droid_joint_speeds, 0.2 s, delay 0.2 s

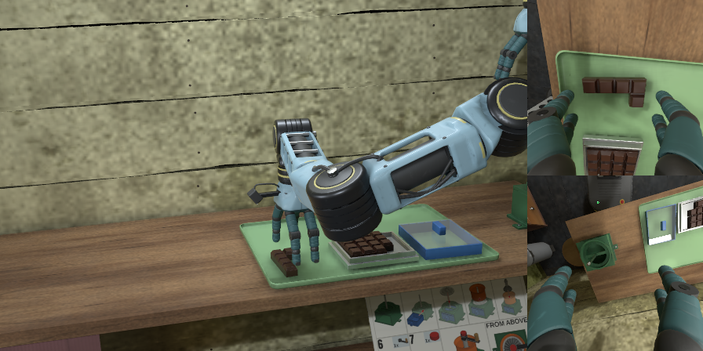R joints 130 -8 -112 48 137 -98 -38, 485 50 343, 0 0 -100, 0 100 0, 112, tips 19 -66 131, 19 66 131, -19 66 131, -19 -66 131. L joints -40 60 47 104 -112 98 10, 307 556 45, 0 1 -100, 95 32 0, 108, tips 19 62 131, 19 -62 131, -19 -62 131, -19 62 131. Torso joints 699. Base. Camera -886 570 535, 96 3 -28, 2 -100 -4

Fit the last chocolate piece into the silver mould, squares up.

[0.00, 0.00, 0.00, 0.00, 0.00, 0.00, 0.00, 0.00, 0.000, 0.000, 0.000, 0.000, 0.000, 0.000, 0.000, 0.000, 0.000, 0.000, 0.000, 0.000, 0.00, -0.01, -0.12, -0.05, -0.04, -0.12, -0.01, 0.03, 0.000, 0.000, 0.000, 0.000, 0.000, 0.000, 0.000, 0.000, 0.000, 0.000, 0.000, 0.000, 0.000, 0.000, 0.000, 0.00]
